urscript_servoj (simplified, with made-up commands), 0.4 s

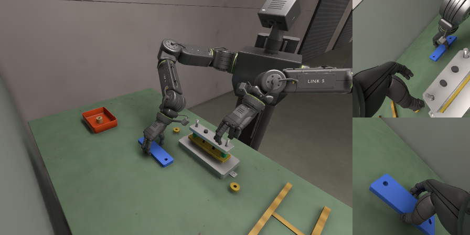R joints 106 43 -124 92 61 -56 82, 620 -256 863, -1 0 -100, 95 -32 -1, 43, tips 13 11 105, 20 67 105, 6 67 105, -8 34 51, -17 33 46. L joints 114 23 -107 93 86 -54 47, 567 -9 1005, -1 -1 -100, -88 48 1, 59, tips 13 -3 105, 20 -75 106, 6 -75 106, -8 -34 55, -18 -32 49. Torso joints 641. Camera 1062 68 1368, -74 -40 -54, -51 86 7
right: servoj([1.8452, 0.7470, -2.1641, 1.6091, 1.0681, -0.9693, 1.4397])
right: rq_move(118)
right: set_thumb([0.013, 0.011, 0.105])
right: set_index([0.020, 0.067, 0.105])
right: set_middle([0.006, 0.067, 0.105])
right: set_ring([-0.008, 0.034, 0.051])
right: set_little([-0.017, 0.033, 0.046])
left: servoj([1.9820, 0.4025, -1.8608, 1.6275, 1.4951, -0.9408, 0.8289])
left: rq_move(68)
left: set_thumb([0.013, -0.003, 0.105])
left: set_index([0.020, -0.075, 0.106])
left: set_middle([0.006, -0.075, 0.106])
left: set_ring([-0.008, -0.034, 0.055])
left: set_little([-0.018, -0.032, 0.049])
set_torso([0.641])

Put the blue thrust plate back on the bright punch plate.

right: servoj([1.8867, 0.7572, -2.1488, 1.6347, 1.1008, -1.0062, 1.4171])
right: rq_move(164)
right: set_thumb([0.016, 0.046, 0.094])
right: set_index([0.019, 0.049, 0.102])
right: set_middle([0.005, 0.047, 0.099])
right: set_ring([-0.008, 0.034, 0.049])
right: set_little([-0.017, 0.033, 0.045])
left: servoj([1.8128, 0.5305, -1.8660, 1.5009, 1.5987, -0.7905, 0.3291])
left: set_middle([0.006, -0.076, 0.106])
left: set_ring([-0.008, -0.033, 0.055])
left: set_little([-0.018, -0.032, 0.050])
